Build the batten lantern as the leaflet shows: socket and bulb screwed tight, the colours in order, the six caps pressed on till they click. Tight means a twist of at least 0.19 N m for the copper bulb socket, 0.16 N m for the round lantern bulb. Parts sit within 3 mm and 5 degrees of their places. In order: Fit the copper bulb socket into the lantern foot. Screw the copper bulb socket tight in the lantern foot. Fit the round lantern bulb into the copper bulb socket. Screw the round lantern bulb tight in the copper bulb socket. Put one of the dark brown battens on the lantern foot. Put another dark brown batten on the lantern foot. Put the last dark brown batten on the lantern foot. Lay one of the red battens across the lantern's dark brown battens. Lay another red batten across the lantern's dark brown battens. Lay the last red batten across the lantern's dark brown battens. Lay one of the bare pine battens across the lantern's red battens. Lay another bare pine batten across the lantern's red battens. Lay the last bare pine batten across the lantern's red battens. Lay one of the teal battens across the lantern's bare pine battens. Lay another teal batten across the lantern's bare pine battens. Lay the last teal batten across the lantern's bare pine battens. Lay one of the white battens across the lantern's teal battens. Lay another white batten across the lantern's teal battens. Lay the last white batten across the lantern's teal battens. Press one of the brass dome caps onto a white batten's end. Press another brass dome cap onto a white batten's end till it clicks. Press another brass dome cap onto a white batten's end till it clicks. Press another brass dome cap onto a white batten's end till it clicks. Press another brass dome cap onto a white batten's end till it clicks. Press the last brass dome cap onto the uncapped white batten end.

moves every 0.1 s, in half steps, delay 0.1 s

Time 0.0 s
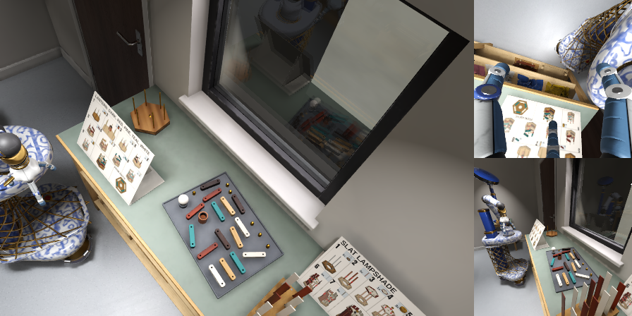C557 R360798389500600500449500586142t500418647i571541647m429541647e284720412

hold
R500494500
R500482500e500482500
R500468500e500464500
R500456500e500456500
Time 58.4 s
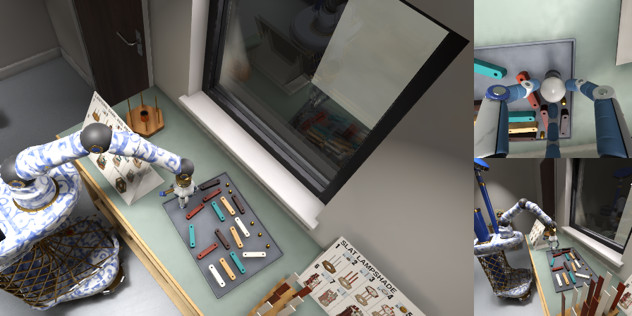C557 R492840404500600500502500600047t500468646i526515646m473516646e425731400

Rt500496501m496502501
hold
hold
hold
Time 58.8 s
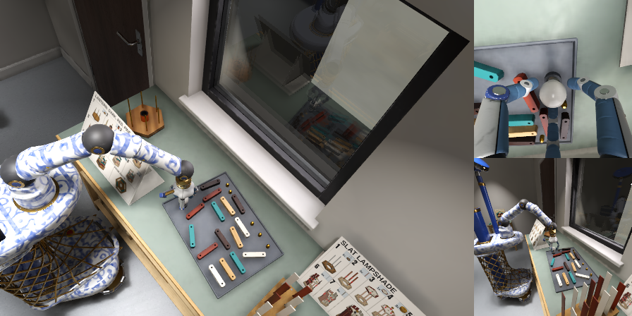C557 R492842404500600500502500600054t500465647i530517646m470517647e426732400

Rt500503500i498499500m503499500
Rt500505500i496498500m504498500
Rt500505500m504498500
Rt500505500i496498500m504497500
Rt500505500i496498500m504497500
Rt500501500i499499500m501499500
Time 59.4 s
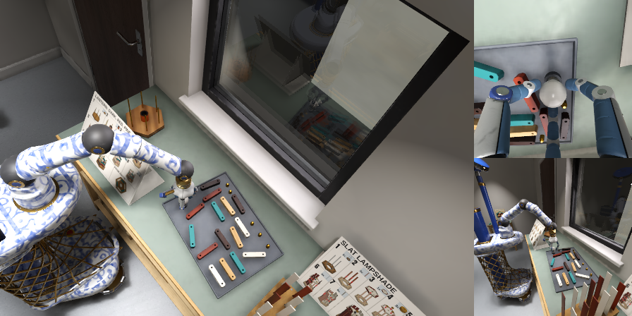C557 R492842404500600500502500600044t500470647i526515646m474515647e426732400

Rt500505498i493496497m507496497
Rt500510496i487492494m513492494
Rt500514494i483490492m518490492
hold
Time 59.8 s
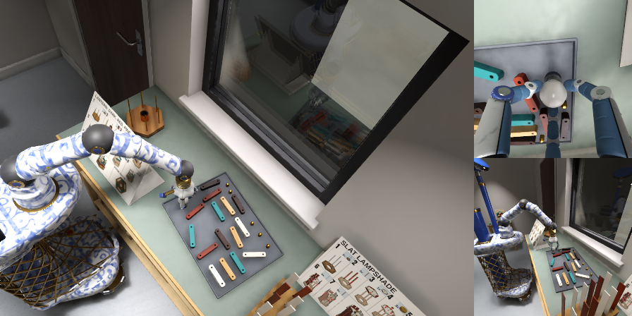C557 R492842404500600500502500600040t500473646i524514646m476514646e426732400

R500496500t500513495m516491493
R500478500
R499458502500498500500
R495440517500490500500m515490493
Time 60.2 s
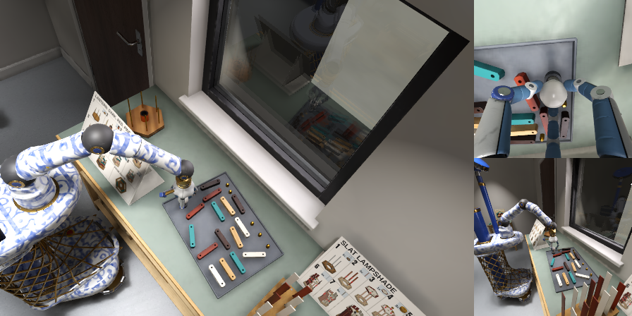C557 R492840404500600500502500600038t500473646i524514645m477514646e425731400

R491430541500480500500
R484440576500462500500
R477456604500448500500
R472464615499442502500
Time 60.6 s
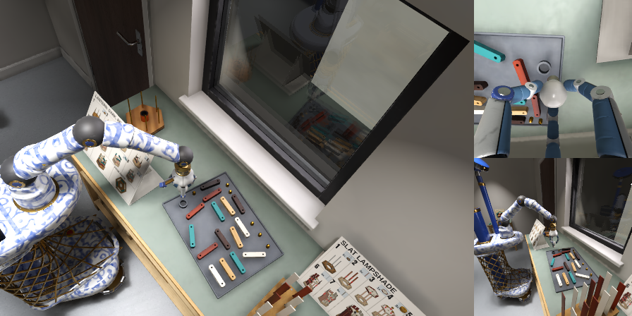C557 R490827413501600500485500599038t500473646i524514645m477514646e420724402

R468464616499440502500
R464466615500440500500
R460466614500440500500
R458466613500440500500
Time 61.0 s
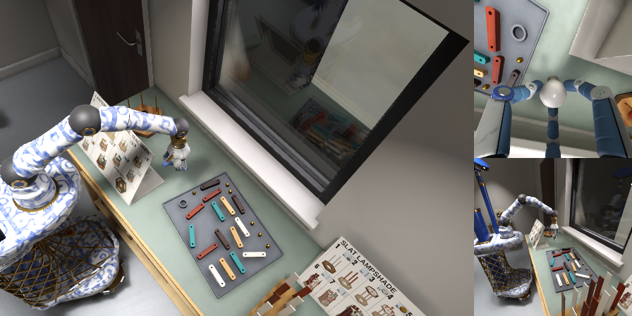C557 R483819439500600500443500582038t500473646i524514645m477514646e416721410

R452468612500440500500
R449468609502440501500
R445466608502440501500
R442466605500440500500
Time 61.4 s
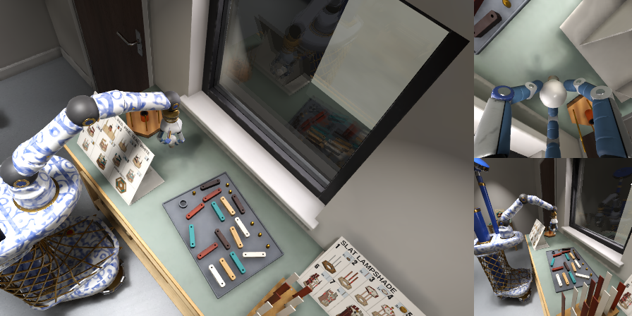C557 R473812464500600500412500548038t500473646i524514645m477514646e412721418

R438468604500440500500
R434472603502440501500i483492493
R433476600500440500500
R427486599500440500500
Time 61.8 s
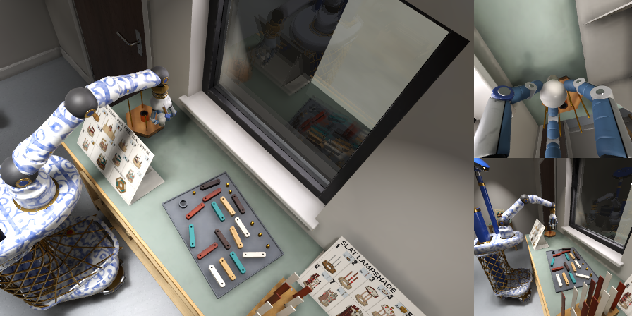C557 R460805487500600500400500503038t500473646i524514645m477514646e408722427

R423494596502442501500
R425496588502446501500
R433498575500452500500
R454508550500466500500
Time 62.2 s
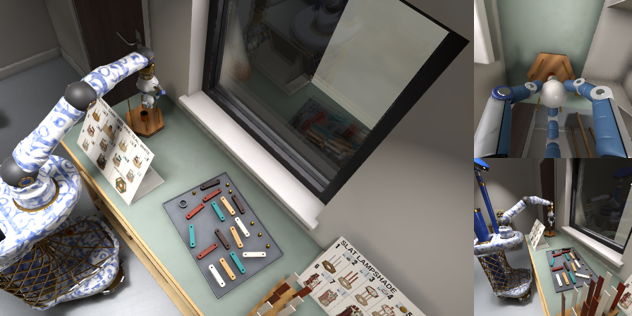C557 R444803508500600500409500460038t500473646i524514645m476514646e404727438

R479516525502484501500
R494510509502494501500
hold
hold
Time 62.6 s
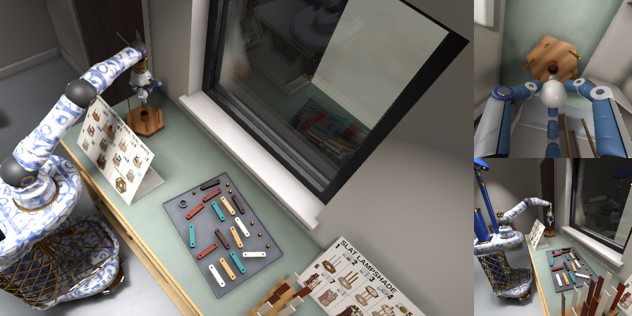C557 R437805516500600500417500445038t500473646i524514645m476514646e402730443

R500498500
R500502500
R498524501
R495550503
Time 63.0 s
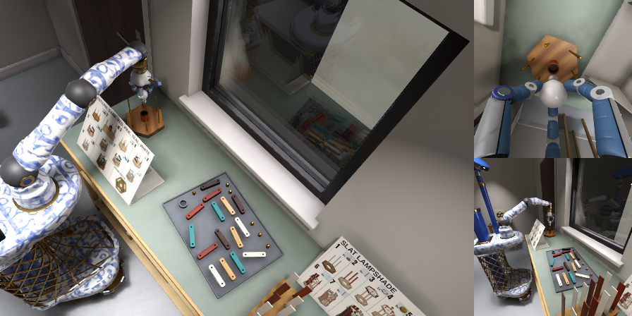C557 R437806516500600500417500445038t500473646i524514645m476514646e402730443

R498570501
R500576500
R500560500
R500540500
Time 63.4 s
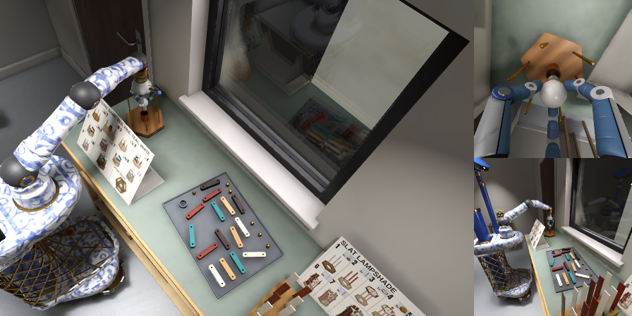C557 R437821516500600500417500445038t500473646i524514645m476514646e404734445

R501530498
R500526500
R500524500
R500522500500504500500
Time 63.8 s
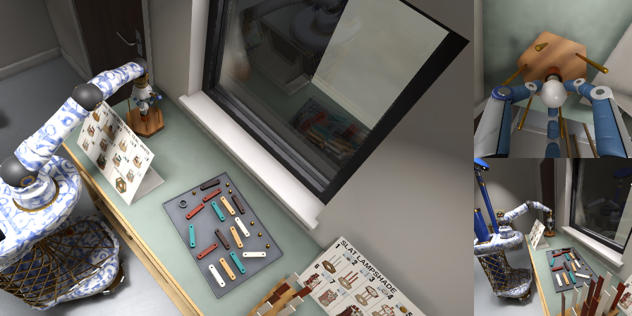C557 R436828516500600500417500445038t500473646i524514645m476514646e405737446

R500514500500524500500
R500502500500548500500
R502500501500578500500
R502502501500600500500
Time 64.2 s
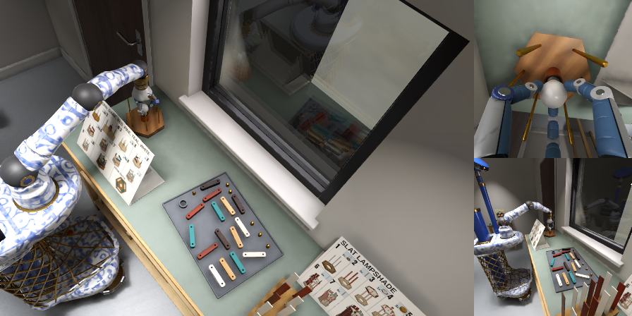C557 R436830516500600500405500469038t500474646i524514645m476514646e405738447

R502502501500608500500
R501500502500610500500
R501500502500612500500m516488493
R501502502500612500500
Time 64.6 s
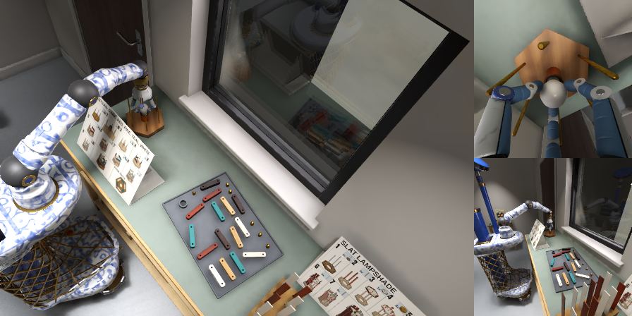C557 R436830516500600500412500548038t500474646i524514645m477514646e401737449

R501502502500610500500
R501502502502610501500
R501502502502610501500e475498516
R501502502500610500500m514489493
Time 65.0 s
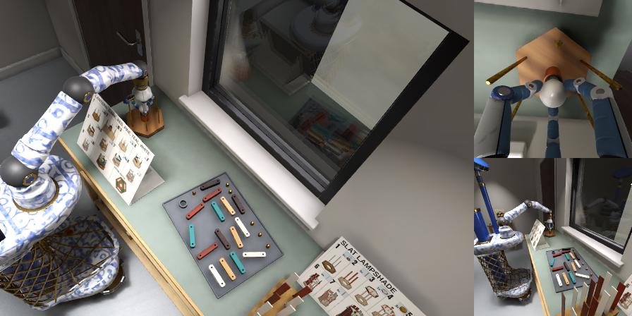C557 R436830516500600500478500598038t500473646i525513645m477513646e397736452

R501502502500612500500
R501502502499612502500
R501502502499610502500
R501502502500610500500
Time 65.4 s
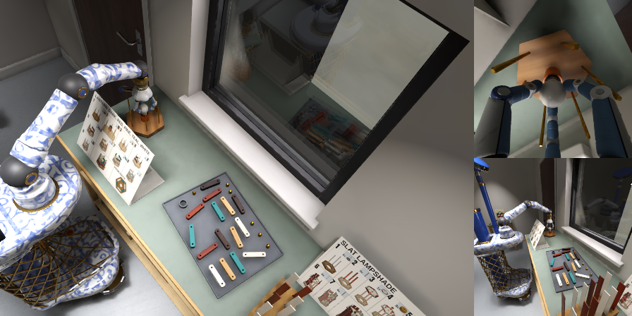C557 R436830516499600500559501581038t500472646i524513645m477512646e392736455

R499502502500612500500i484494494m515491493
R499502502500612500500
R499502502500610500500
R499502502500610500500
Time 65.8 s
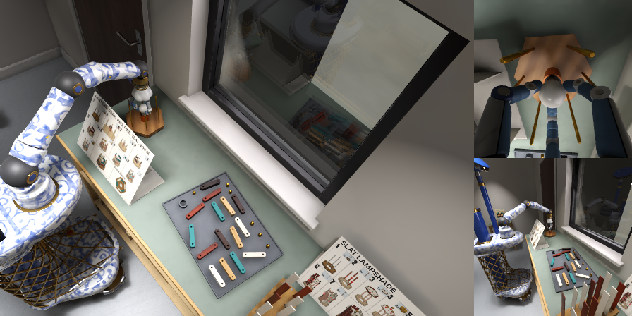C557 R436830516500600500600500509038t500472646i523513645m476512646e388737458

R499502502500610500500
R499502502500610500500
R499502502500610500500
R499502502500610500500
